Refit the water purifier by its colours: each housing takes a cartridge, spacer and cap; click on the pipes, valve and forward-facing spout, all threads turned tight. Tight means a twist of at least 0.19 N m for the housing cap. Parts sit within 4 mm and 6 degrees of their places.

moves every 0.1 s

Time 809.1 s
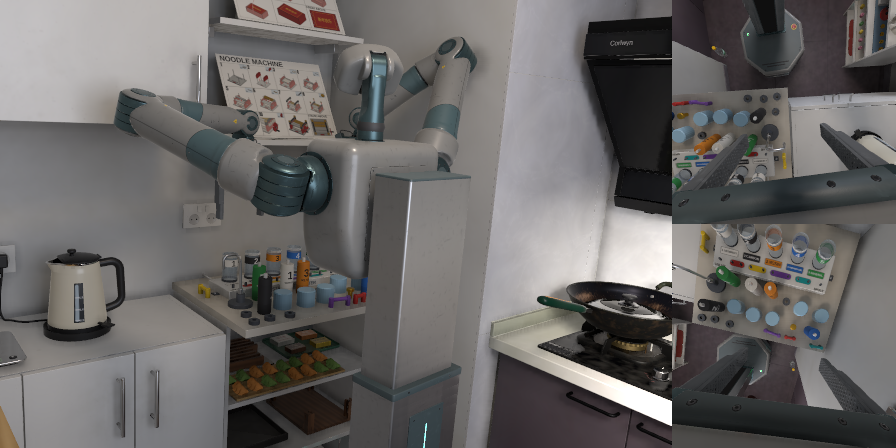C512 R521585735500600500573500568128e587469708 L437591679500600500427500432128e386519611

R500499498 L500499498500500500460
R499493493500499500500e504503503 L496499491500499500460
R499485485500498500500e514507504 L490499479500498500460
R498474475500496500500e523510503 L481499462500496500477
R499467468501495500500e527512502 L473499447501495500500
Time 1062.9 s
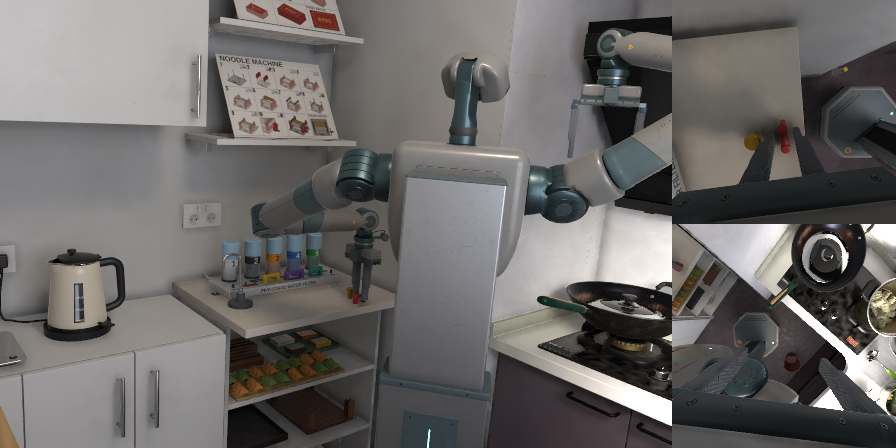C512 R663530618500600500594500465128e706485549 L531666737500600500565500424022e455596697

hold
hold
L497493499
L493482497
L481472494
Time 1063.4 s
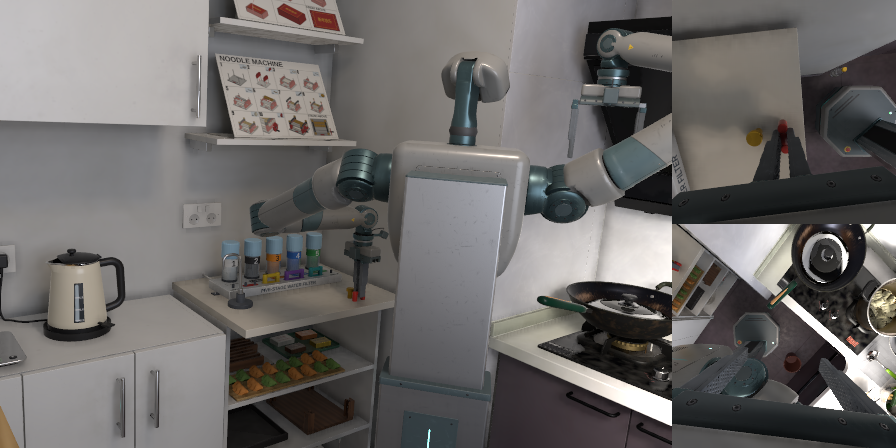C512 R663530618500600500594500465128e706485549 L530662736500600500565500424012e455595697

L464469490500501500500
L447472489500502500500
L435479490
L429485495
L428490500
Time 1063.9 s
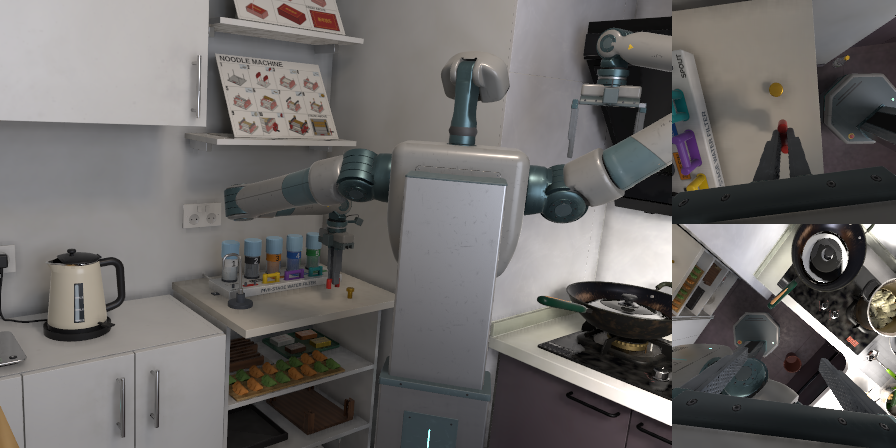C512 R663530618500600500594500465128e706485549 L505652733501600500564500423012e437582686

L428493505
L428496507500500501500
L427498508500501501500
L427499508500502501500
L427501508
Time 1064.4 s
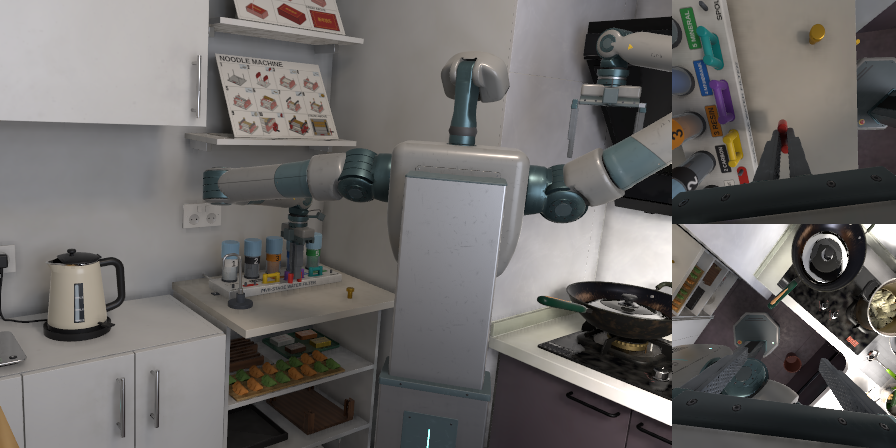C512 R663530618500600500594500465128e706485549 L473652737500600499563499422012e424569671

L427502508501502501500
L429503508
L433503507
L442502506
L455501504
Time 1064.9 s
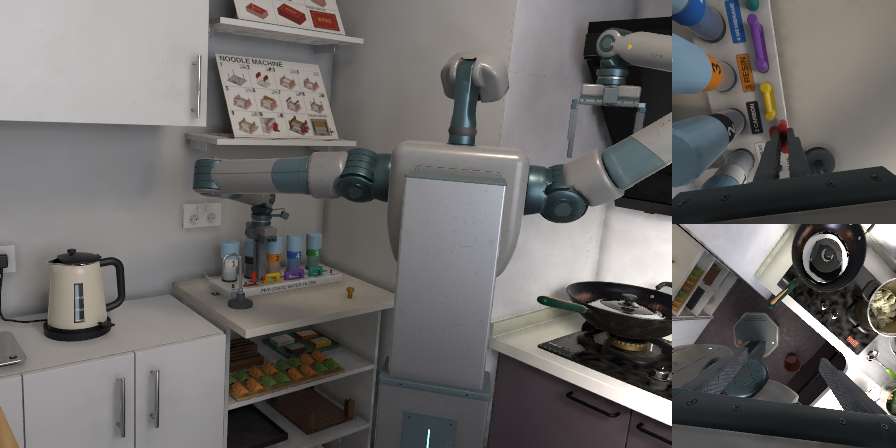C512 R663530618500600500594500465128e706485549 L443653741500600500562500421012e420562663

L472500503
L486499501
hold
hold
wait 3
L502502498
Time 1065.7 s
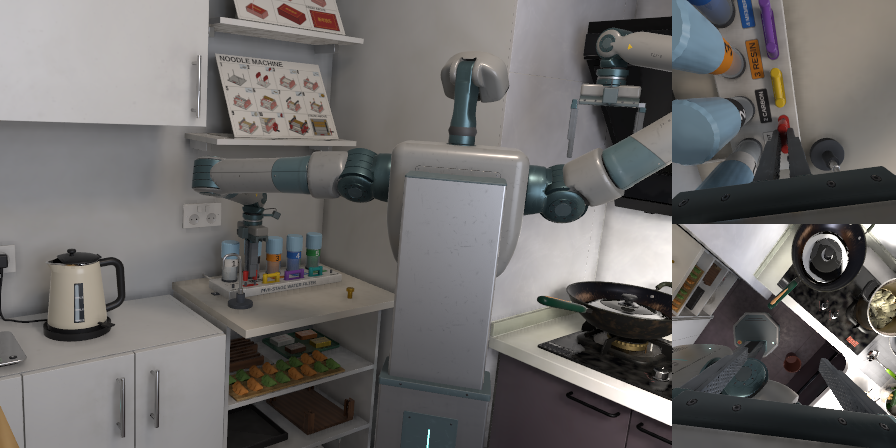C512 R663530618500600500594500465128e706485549 L438653742500600500562500421012e419561663

L502505498500500499500
L502510498
L501513499
L502517499
L501518499
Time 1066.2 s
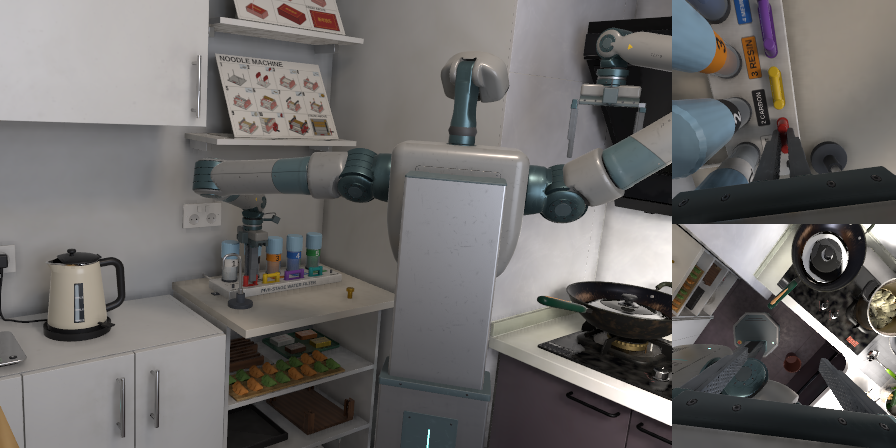C512 R663530618500600500594500465128e706485549 L438658742501600500562499421012e420563663

L501517499
L501520498
hold
L501519498
L501509498
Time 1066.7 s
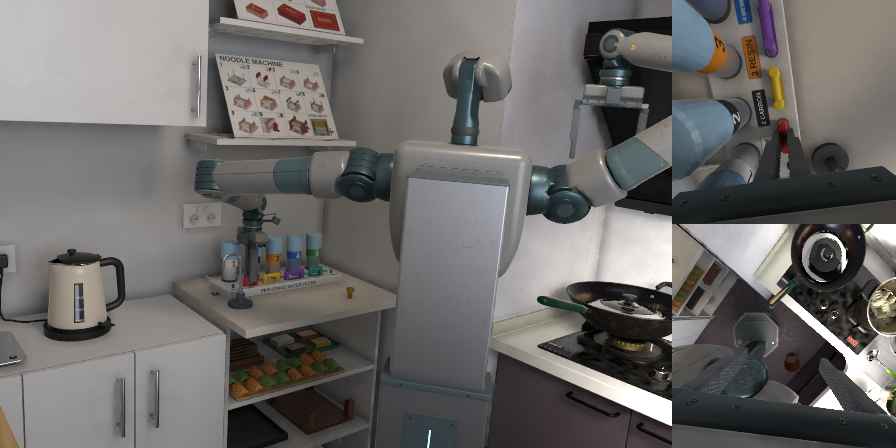C512 R664531617500600500594500465128e706485549 L438658742500600501562501421012e420563664

L501499498
L501497498
hold
hold
hold
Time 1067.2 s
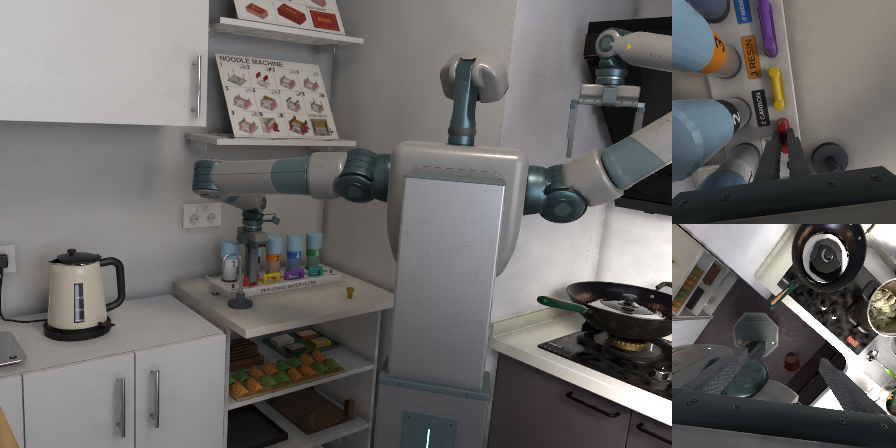C512 R663530618500600500594500465128e706485549 L438658742501600500562500421012e420563663

hold
L501497498499500500517
hold
hold
hold
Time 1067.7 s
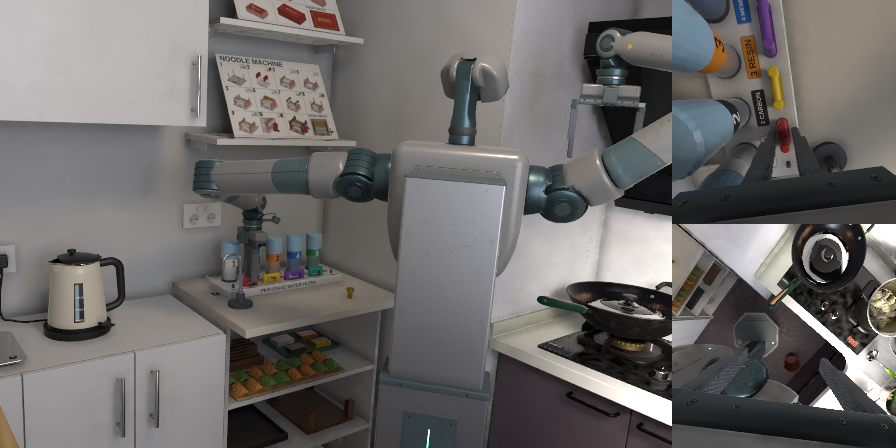C512 R663530618500600500594500465128e706485549 L438658742501600500562499421029e420563663

L501497499
L503486500
L509475500501499500500
L526474501501497500500
L544481501500495500515
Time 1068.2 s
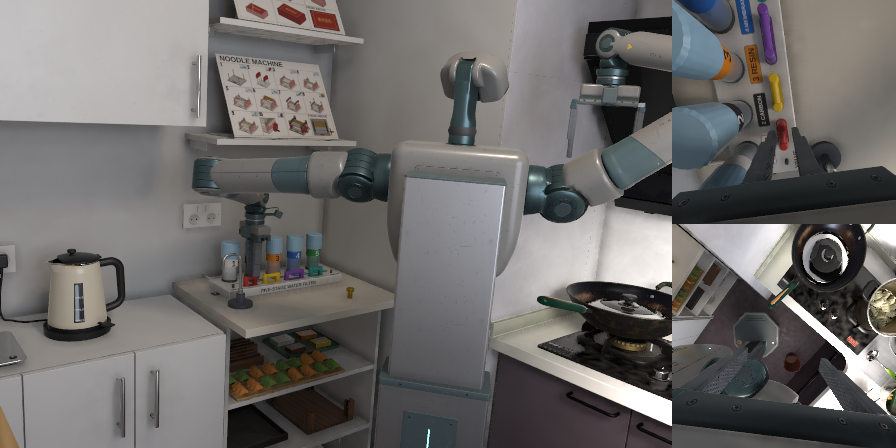C512 R663530618500600500594500465128e706485549 L442652742501600500563500422029e419561663

L562491502500493500500e509514518
L572498504500491500500e514520526
L577504505500490500500e518524531
L578506505500489500500
L578506504500490500500
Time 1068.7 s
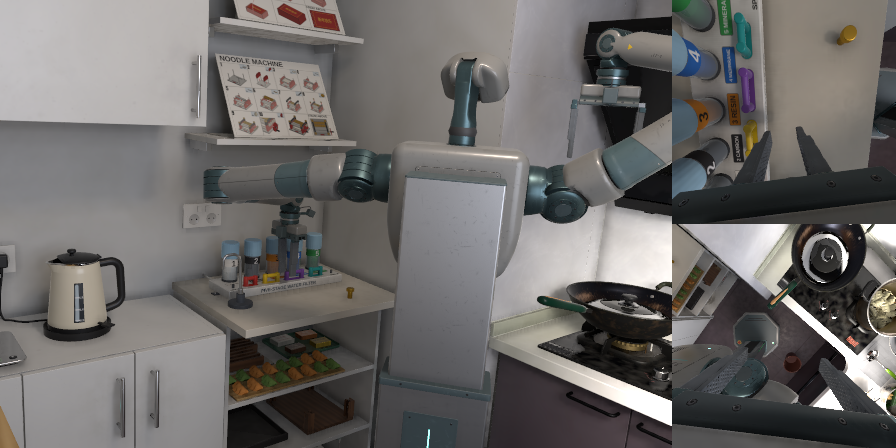C512 R663530618500600500594500465128e706485549 L472651744500600500572500431044e425570674

L578506504500490500500
L578506504500491500500
L577506504500491500500
L575506504500492499500
L570505504500493499500
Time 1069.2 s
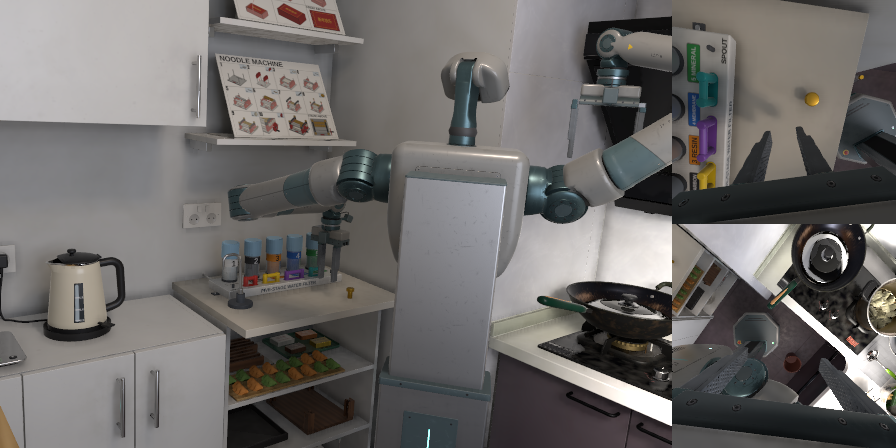C512 R663530618500600500594500465128e706485549 L506654746500600500582500442044e441584690

L557504503500495500500
L542503502500496500500
L524501501
hold
hold
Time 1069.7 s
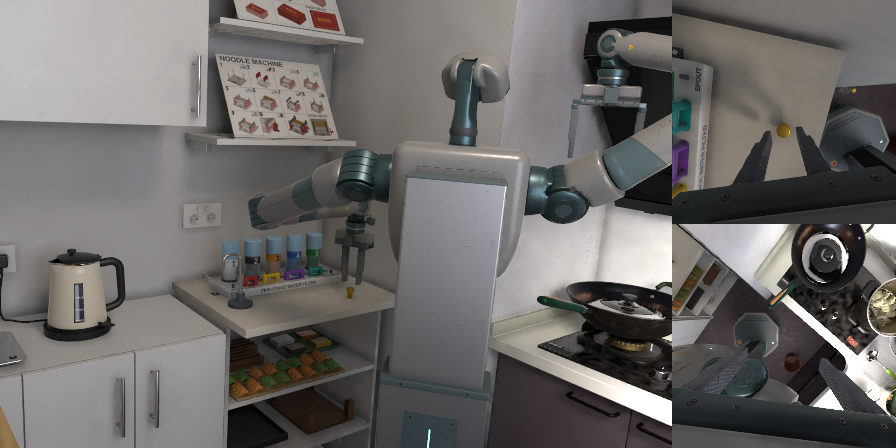C512 R663530618500600500594500465128e706486548 L523655747500600500585500447044e453590699

hold
hold
hold
hold
L499509499
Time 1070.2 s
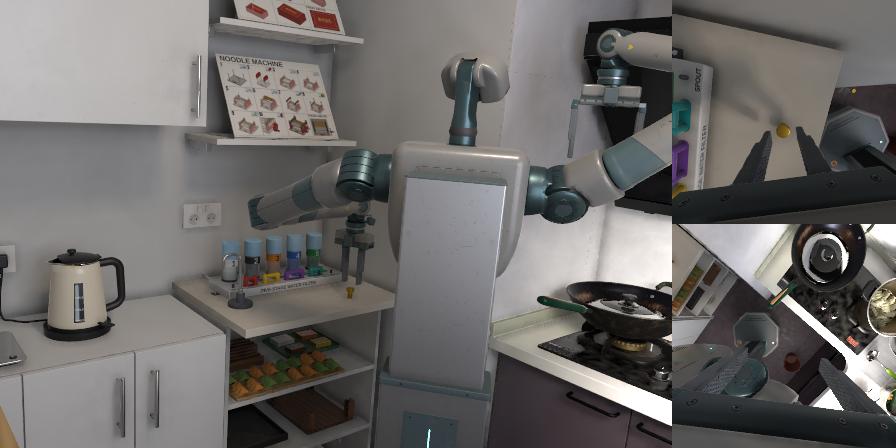C512 R663530618500600500594500465128e706485549 L523656747500600500585500447044e453590699

L499518499
L499523499
L499520499
L499515499
L500510499
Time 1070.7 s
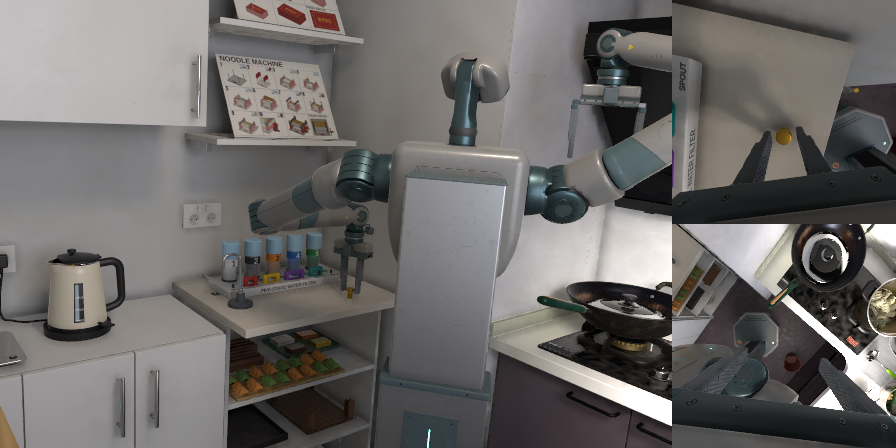C512 R663530618500600500594500465128e706485549 L523664747500600500585500447044e454594698

hold
L500502499500500500468
hold
hold
hold
L498498499
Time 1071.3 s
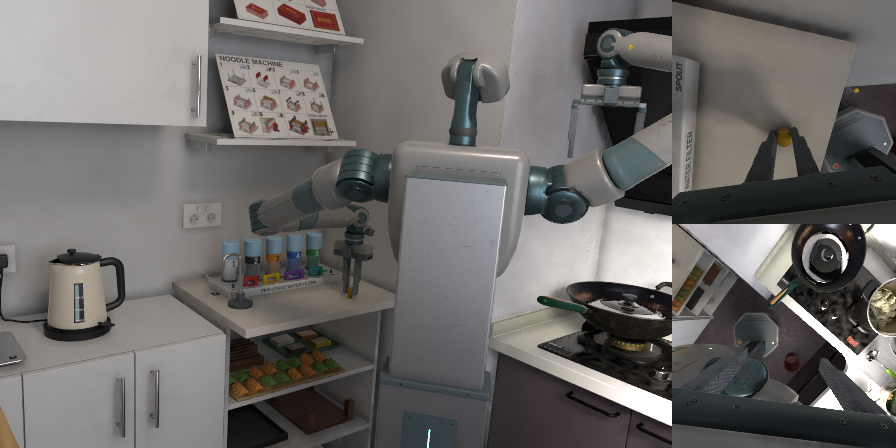C512 R663530618500600500594500465128e706485549 L523665747500600500585500447025e454594697

L490491498500499500500
L479484497500498500500
L462478495501497500500
L447477492500496500500
L435477489500495500500
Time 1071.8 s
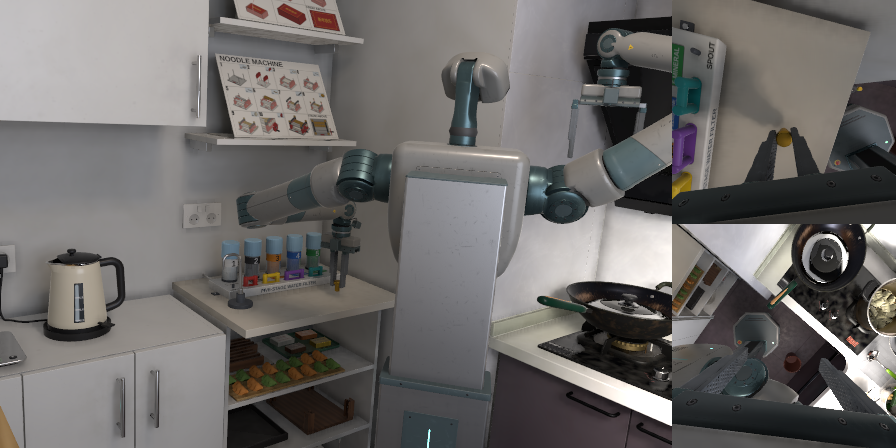C512 R663530618500600500594500465128e706486549 L509658745500600500587500450025e445588692

L430479488500495500500
L428483486500495500500
L428486484500496500500
L428490482499496500500
L428491482
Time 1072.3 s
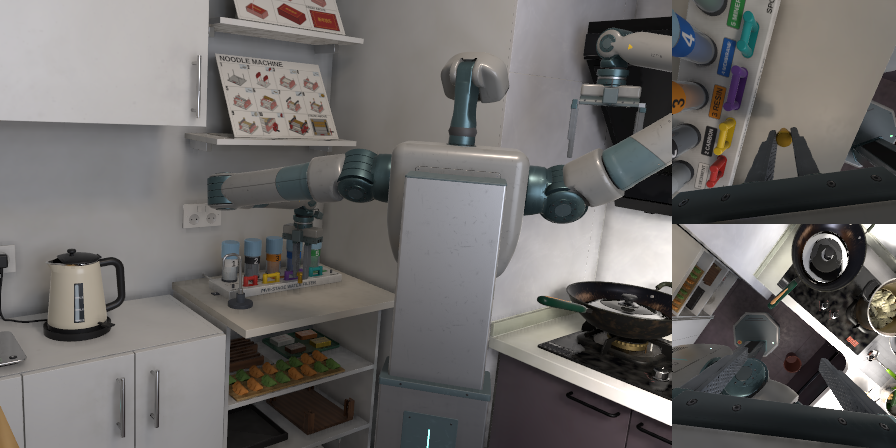C512 R663530618500600500594500465128e706485549 L477652739501600500590499456025e427573675

L428492483500497501500
L427494484
L427496485500497501500
L427498487500497500500
L429502489500497500500
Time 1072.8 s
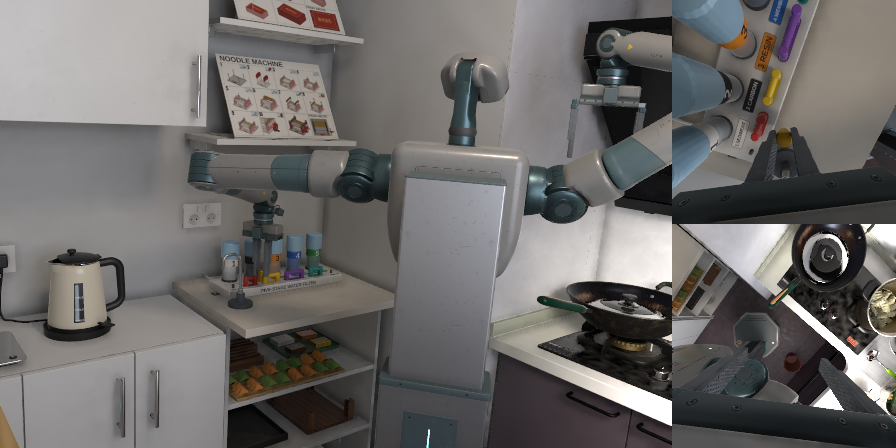C512 R663530618500600500594500465128e706485549 L445651733501600499592499460025e417557659

L434505491500497501500
L447506494501498501500
L461505495
L479502497
L491500498500499501500
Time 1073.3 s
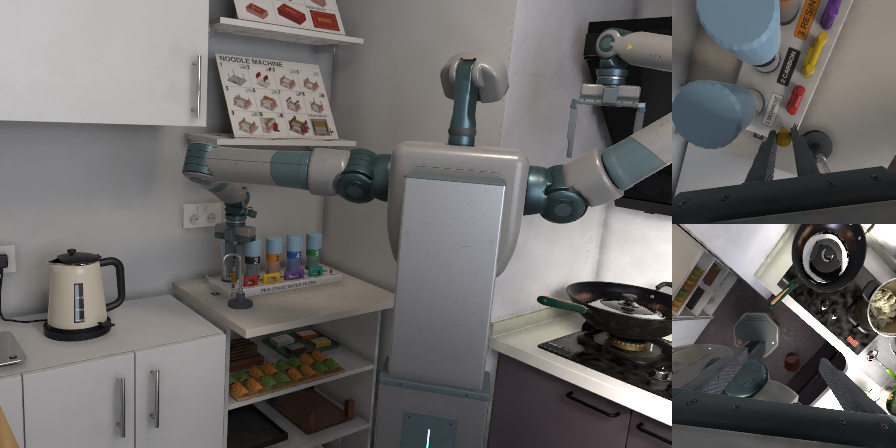C512 R663530618500600500594500465128e706485549 L425653732500600500592500462025e416552654

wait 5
L501498498
hold
hold
hold
L501501498
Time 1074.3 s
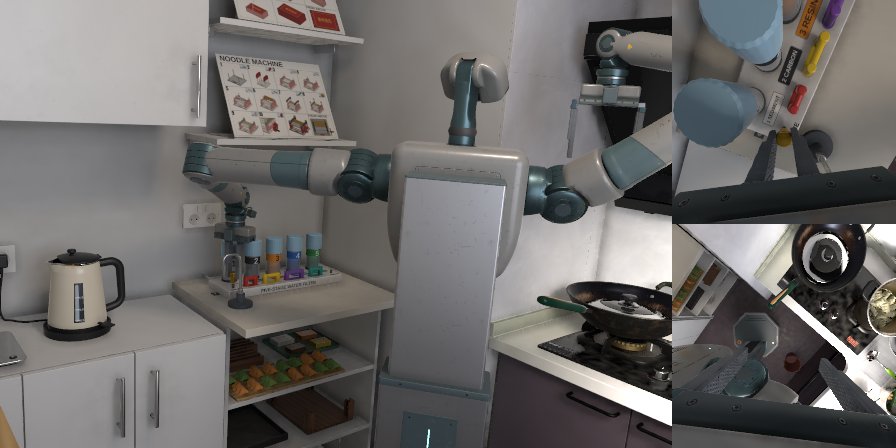C512 R663530618500600500594500465128e706485549 L425653731500600500593500463025e416552654

L501505498
L501510498
L501512499
L501516499
L501521499
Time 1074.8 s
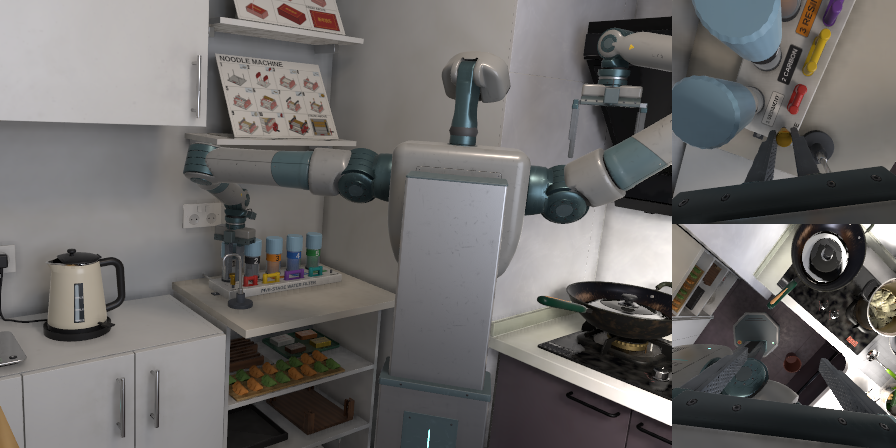C512 R664530617500600500594500465128e706485549 L425655731499600501593501463025e416552655

L501524500
L502525502
L502520504
L501515503
L500507502
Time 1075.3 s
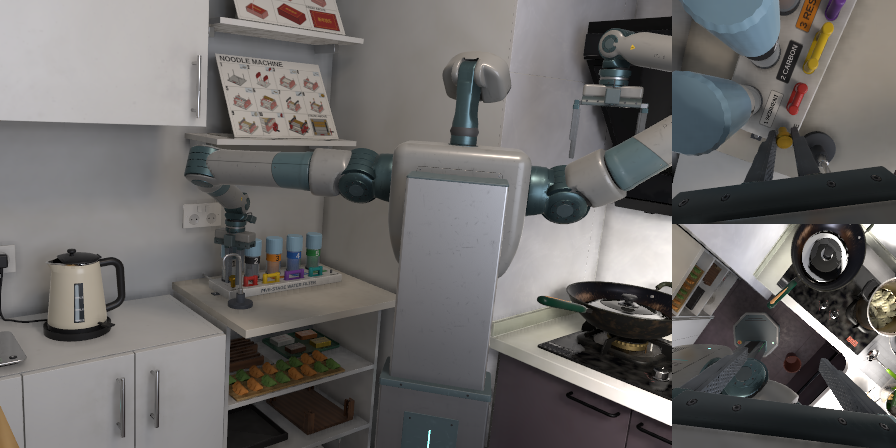C512 R664531617500600500594500465128e706485549 L425658731499600500593501463026e416554655

L500499502
L500497502
L501497502501500499500
hold
hold
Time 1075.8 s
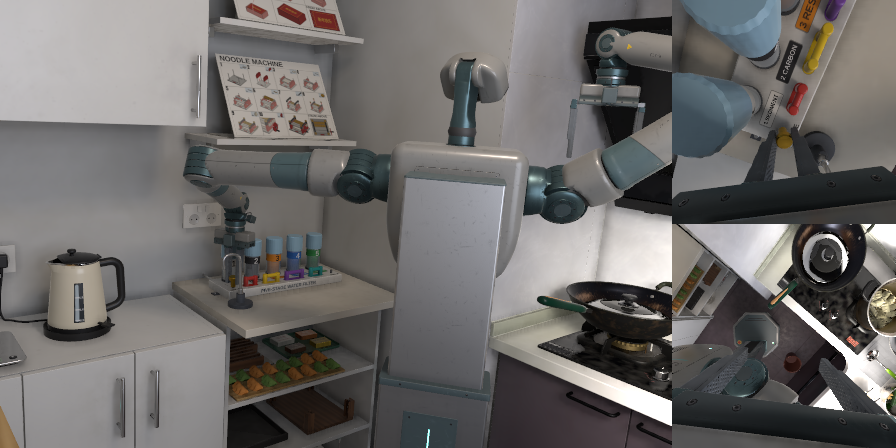C512 R663530618500600500594500465128e706485549 L425658731500600498593499463026e416554655

hold
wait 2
L502497502
L502497503
hold
hold
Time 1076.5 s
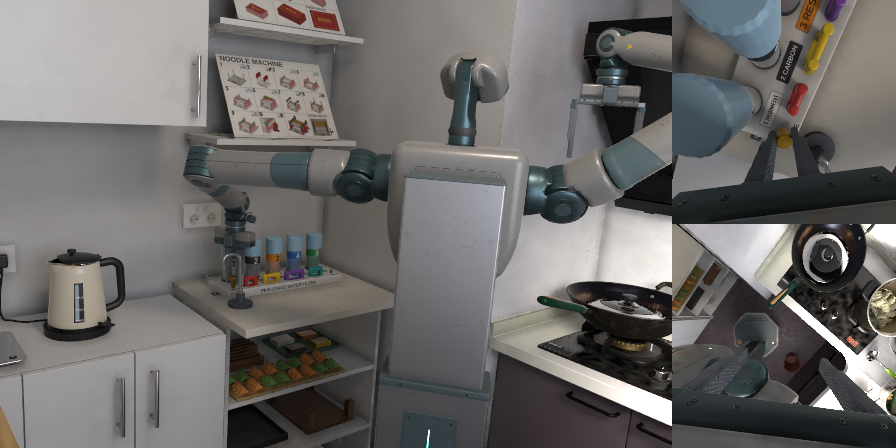C512 R663530618500600500594500465128e706485549 L426658731500600499593499463026e416554655

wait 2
L502498503
L502500503
L502502503
L502506502
L501511502
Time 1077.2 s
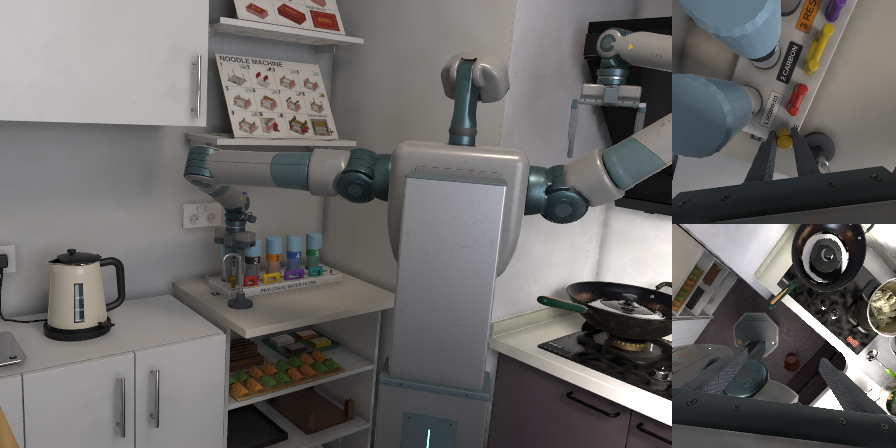C512 R663530618500600500594500465128e706485549 L426658731500600499593500463026e416554656

L501515502
L501517502
L501517501
L501515501
L501505500
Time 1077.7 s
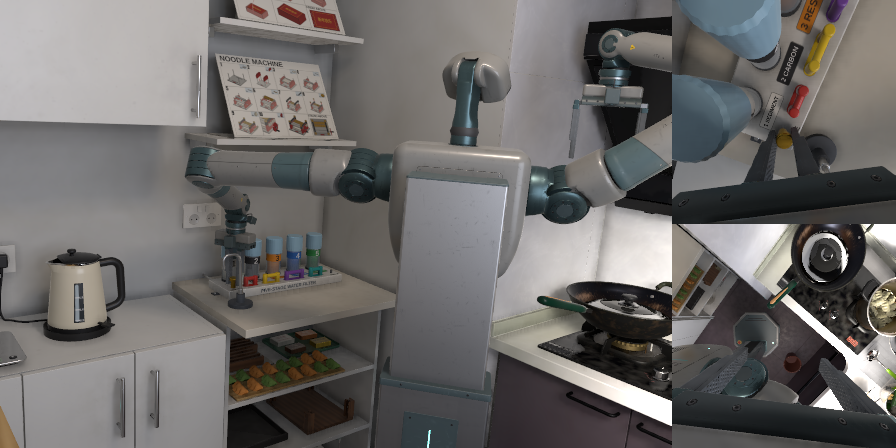C512 R664530617500600500594500465128e706485549 L426659731500600500593500463026e416555656

L501497500
L501496500
hold
hold
hold
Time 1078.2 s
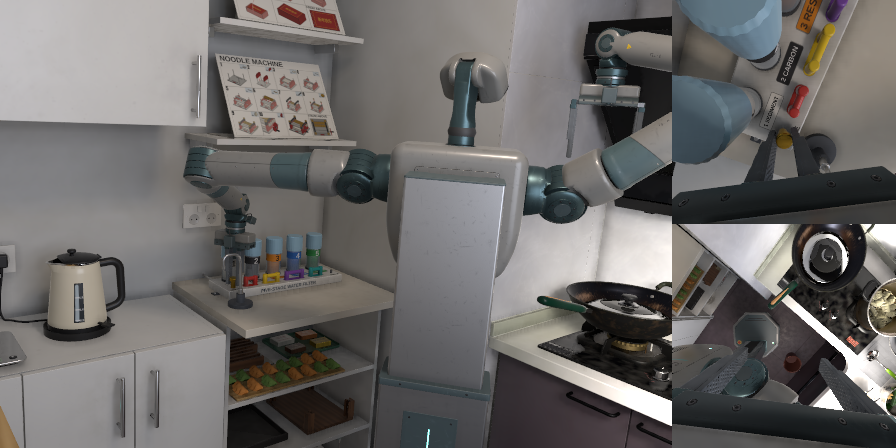C512 R663530618500600500594500465128e706485549 L426659731500600499593499463026e416554656

hold
L501497500501500500514
L501498499
hold
L501497498
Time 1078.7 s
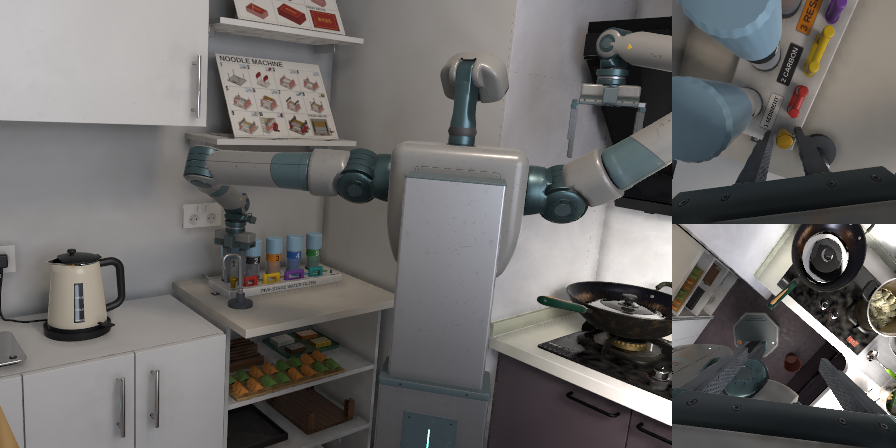C512 R663530618500600500594500465128e706485549 L426658732500600500593500463040e416554655

L501484498
L503468497500501500500
L511453491500505500500
L521444483500509500496
L529440475500511500500e495468473
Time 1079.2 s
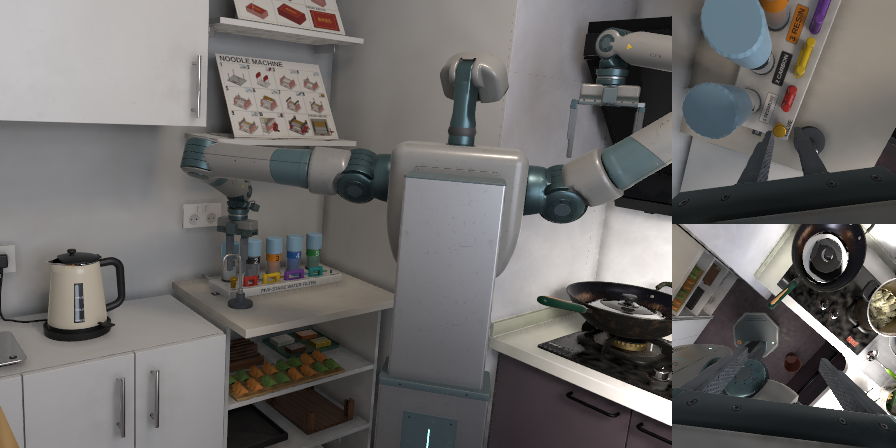C512 R663530618500600500594500465128e706485549 L429645729500600500591500458036e415546651

L531441468500513500500
L520448462500521500500
L506456458499529500500
L494467461499531499500
L489477468499527499500
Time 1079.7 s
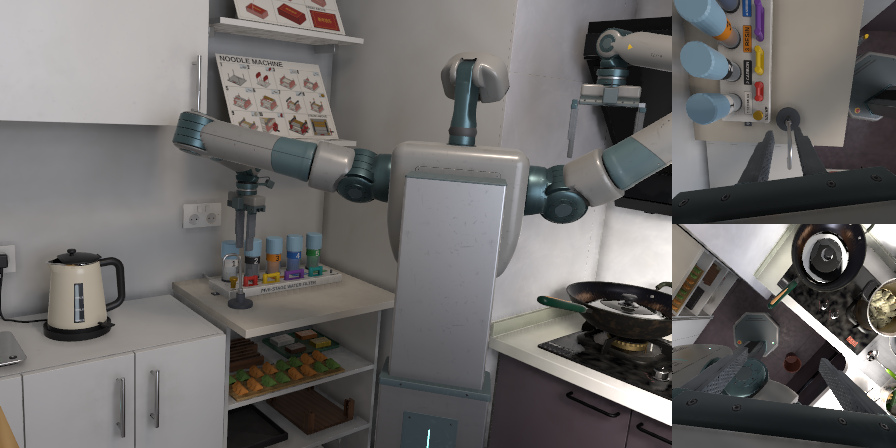C512 R663530618500600500594500465128e706485549 L435623714499600501572501431036e414530635

L490487480499518499500
hold
L499498497
hold
hold
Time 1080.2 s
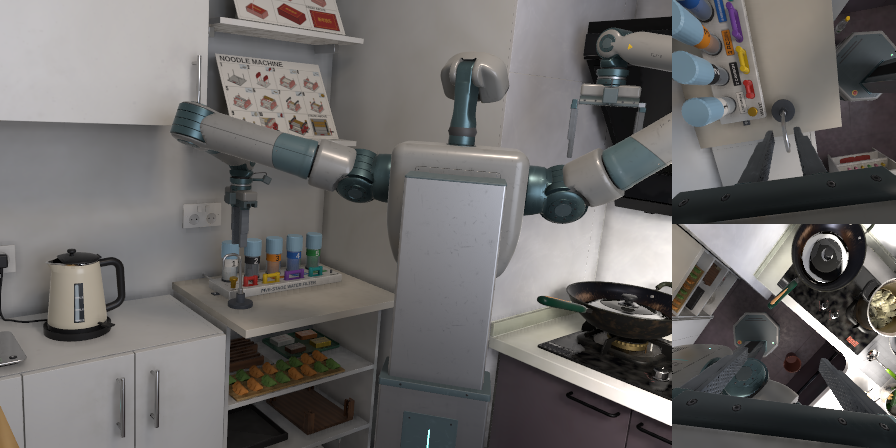C512 R663530618500600500594500465128e706485549 L433620709500600500560500420036e414525630

L501511499500497500500
L501523499500495500500
L500536499500495500500
L500541500
L500537500
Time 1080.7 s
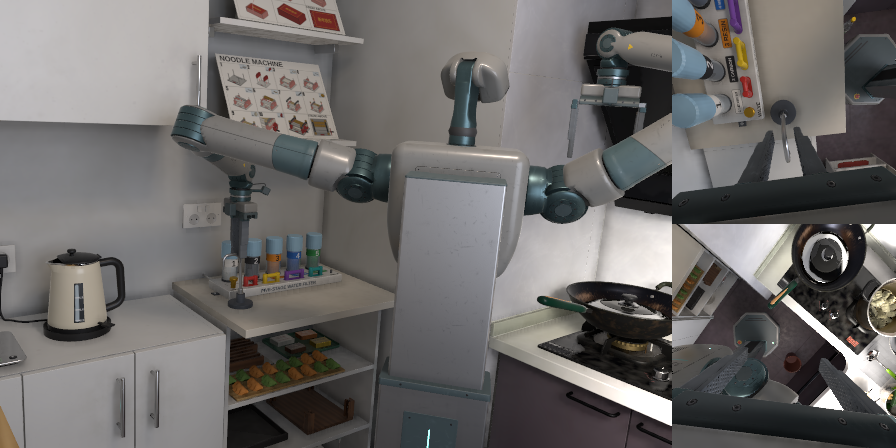C512 R663530618500600500594500465128e706485549 L432631709501600500564499423036e414528634

L501529499
L501518499
L501512498
hold
L500502499500500501464
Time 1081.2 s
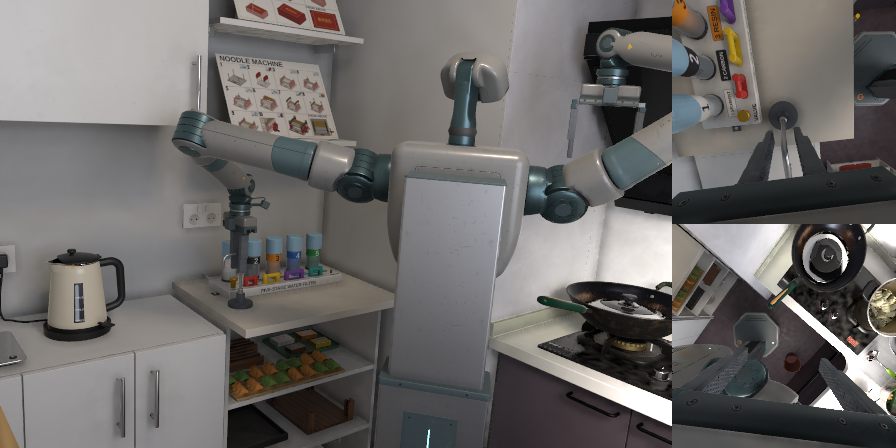C512 R663530618500600500594500465128e706485549 L433640709501600500564499423036e414531637

hold
L501499499
hold
L501497499
L501488499
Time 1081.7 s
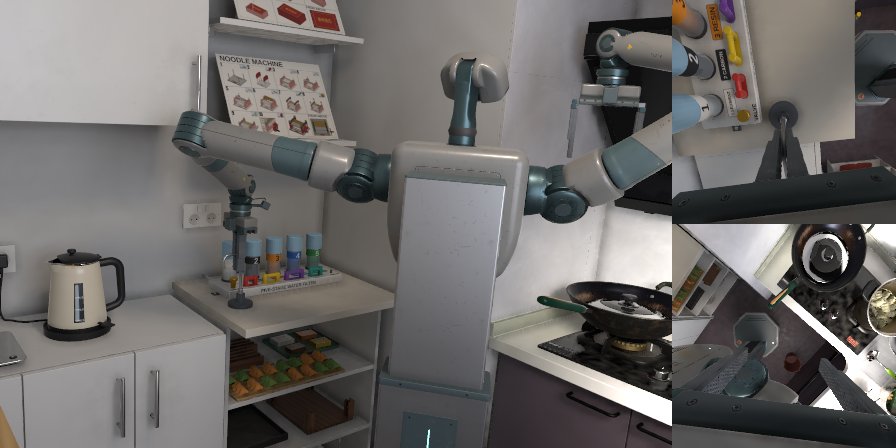C512 R663530618500600500594500465128e706485549 L433640709500600500564500423008e414532637

L501477500
L504467502500499500500
L509463507500497500500e500497495
L523469519500493500500e499510509
L536478532500489500500e499527527
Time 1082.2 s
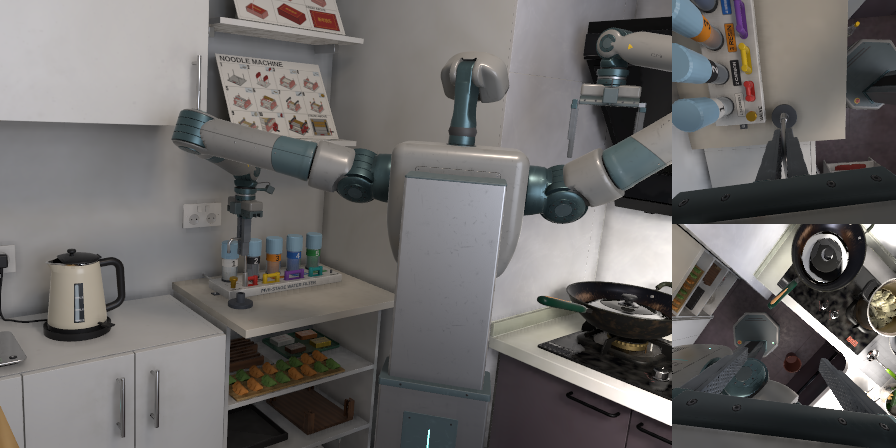C512 R663530618500600500594500465128e706485549 L437627713500600500568500427008e414530636

L548488543500484500500e501546545
L554495550500480500500
L557500553500474500500
L558503552499469501500
L558504552499465501500
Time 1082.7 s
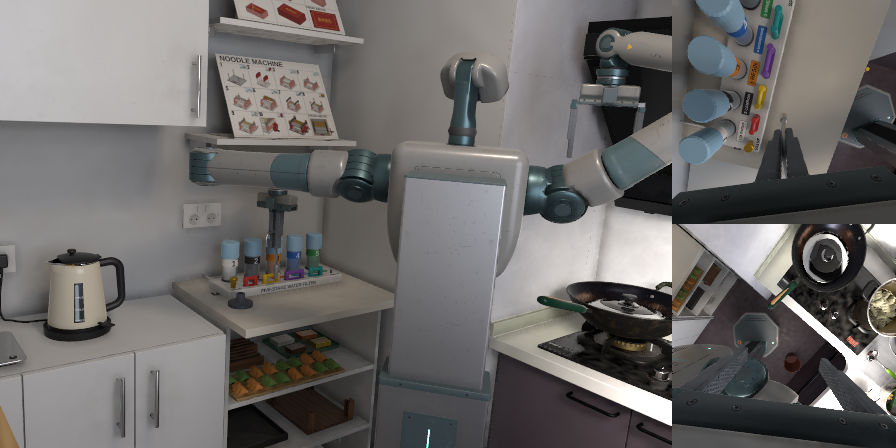C512 R663530618500600500594500465128e706485549 L458626733500600498588499452008e417554660

L558505551500462501500
L558504551500462501500
L558504551500463501500
L557504553500466500500
L555504555500468500500
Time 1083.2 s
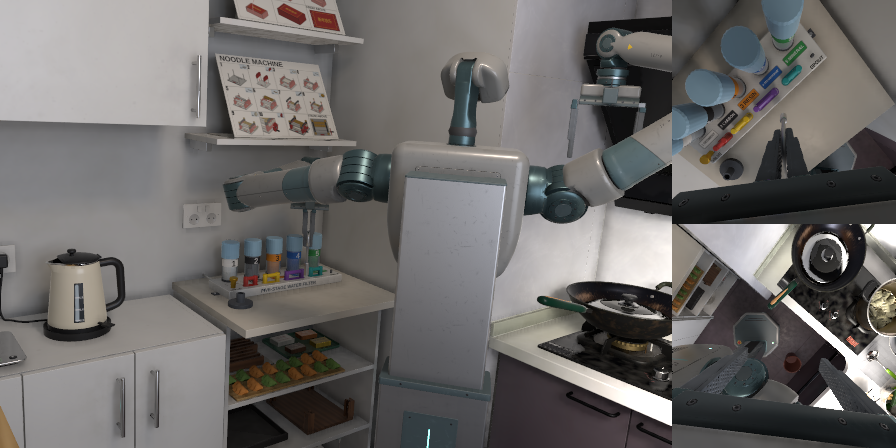C512 R663530618500600500594500465128e706485549 L486629758501600496599500511008e437575689

L551504558500469500500e555508556
L546503561500469500500e557499554
L538502563500471500500
L530502561501473500500
L521502551501478501500
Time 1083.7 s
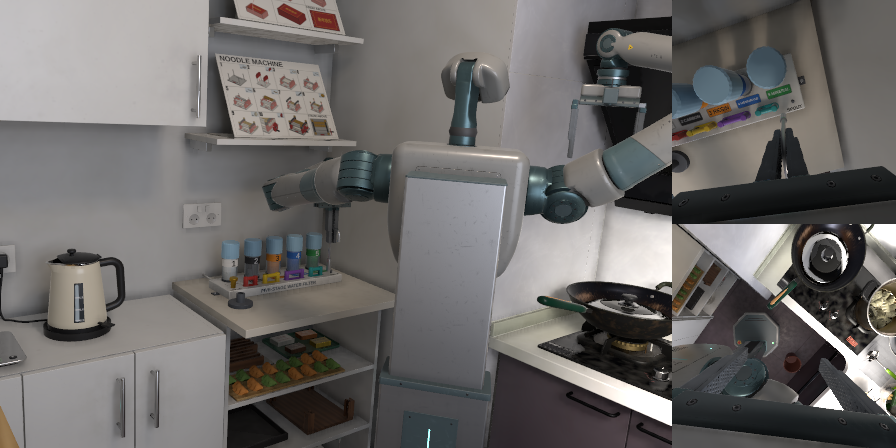C512 R663530618500600500594500465128e706486548 L505630785503600495585500553008e463577712

L513501538502484501500
L505500521
L500499508501496500500
L498499501
hold
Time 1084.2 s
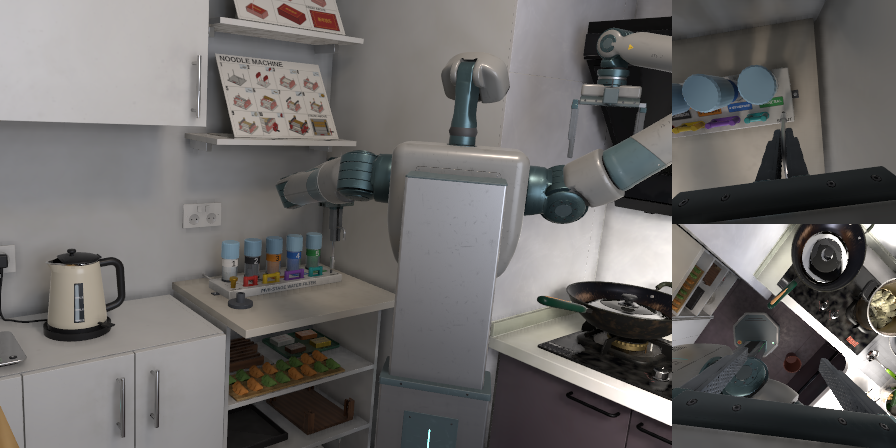C512 R663530618500600500594500465128e706486548 L508630793503600496579500562008e473575718

hold
hold
hold
L499499499
hold
hold
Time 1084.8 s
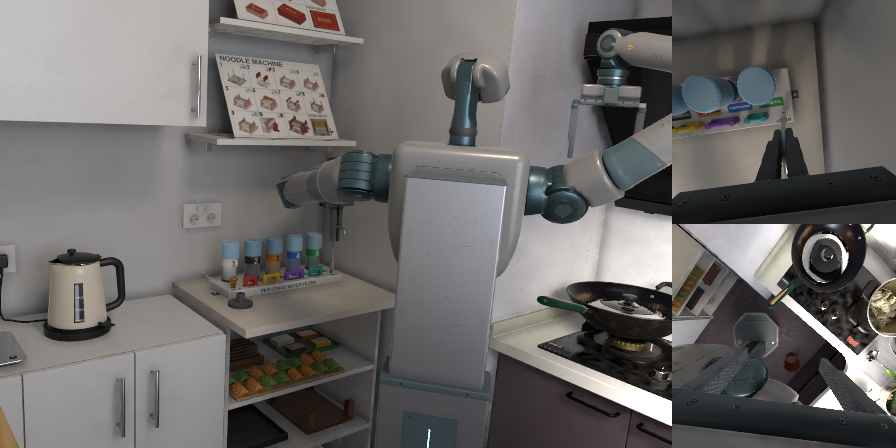C512 R663530618500600500594500465128e706486548 L508631793503600496579500562008e473575718

hold
hold
L500503500501500500500
L500506500
L499511500
L499513499
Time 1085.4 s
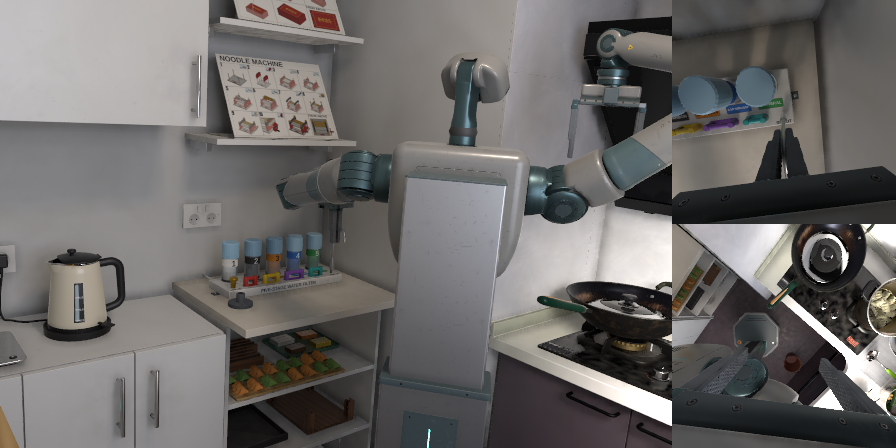C512 R663530618500600500594500465128e706486548 L507633793503600497579500562008e473576717

L500515499
L500515499
L500513499
L500515499
hold
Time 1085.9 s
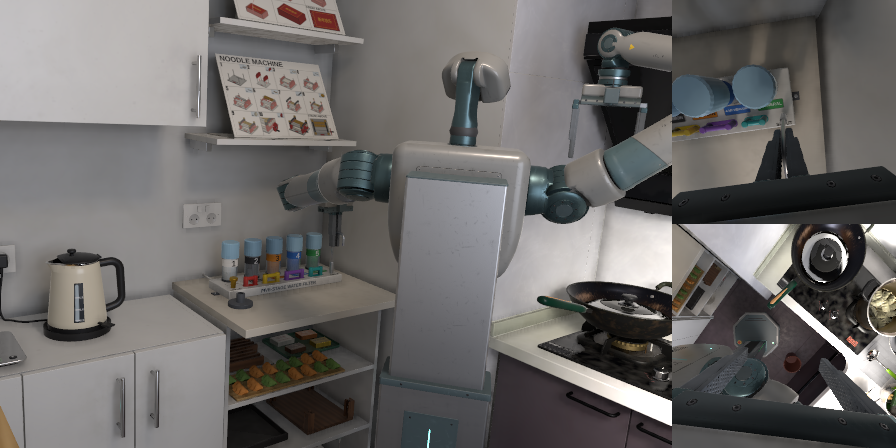C512 R663530617500600500594500465128e706485549 L507636793503600497579500562008e474577718

L500514499
L500507499
L500499499
L500498499
hold
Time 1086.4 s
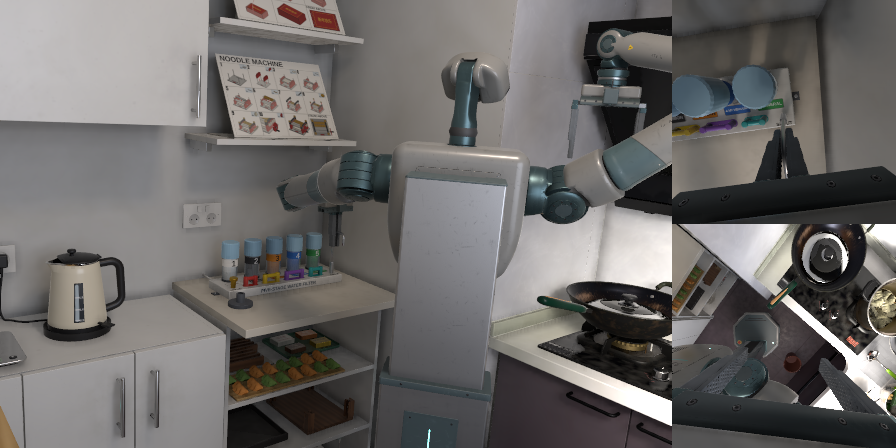C512 R663530618500600500594500465128e706485549 L507636793503600497578500562008e473577717

hold
hold
hold
L500498499500501500537
hold
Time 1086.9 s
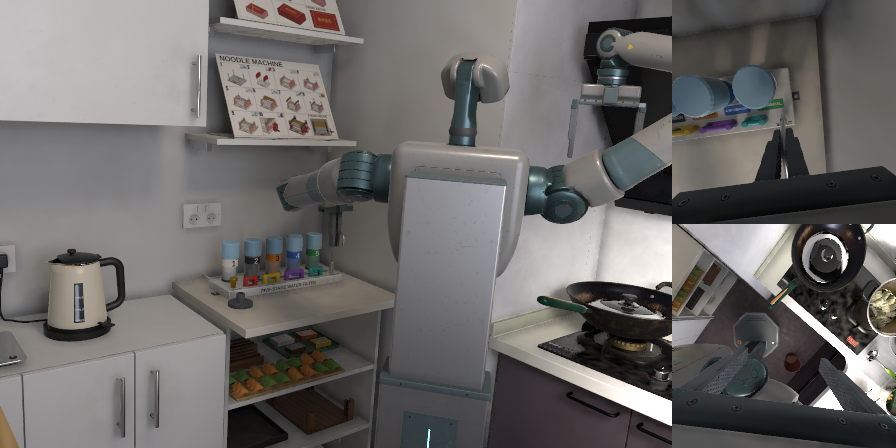C512 R663530618500600500594500465128e706486548 L507636793503600497578500562009e473577717

hold
hold
L501498496501500500515
L509497487
L519496475
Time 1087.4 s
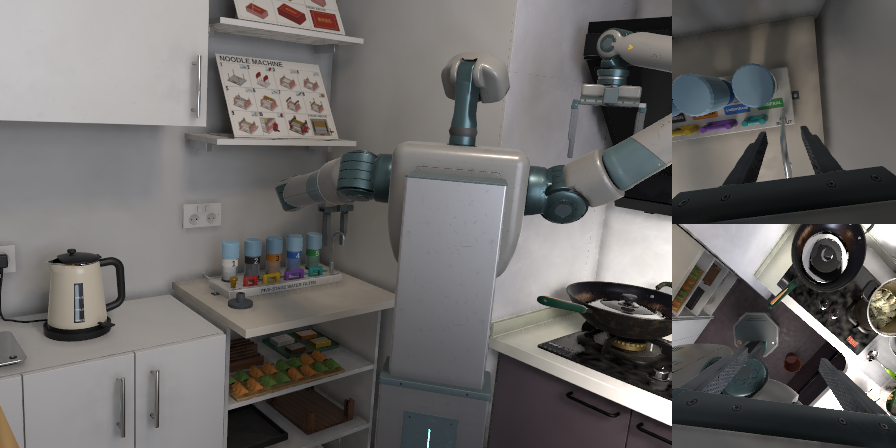C512 R663530618500600500594500465128e706486548 L508635792503600497579500561060e472578717

L531491461
L538486451e485504490
L542479446e485493493
L543475444e487483497
L541471446e491478501
